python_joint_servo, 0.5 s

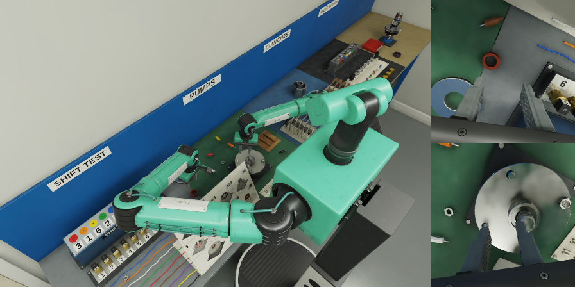R joints 54 36 -77 109 -120 91 121, 493 -129 131, 0 0 -100, -78 -62 0, 32. L joints 88 42 -113 108 -100 67 -95, 528 197 159, 0 1 -100, -28 96 0, 45. Torso joints 837. Base. Camera -68 572 1273, 48 -42 -77, -68 -73 -2
right.servo_j([0.946, 0.631, -1.341, 1.911, -2.094, 1.589, 2.113])
right.gripper.move(0.032)
left.servo_j([1.532, 0.732, -1.981, 1.885, -1.753, 1.170, -1.665])
left.gripper.move(0.045)
torso.move(0.837)
base.move(0.000, 0.000, 0.000)

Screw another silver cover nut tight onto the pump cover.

right.servo_j([1.031, 0.434, -1.449, 1.584, -2.065, 1.462, 1.377])
left.servo_j([1.535, 0.741, -1.984, 1.888, -1.750, 1.171, -1.731])
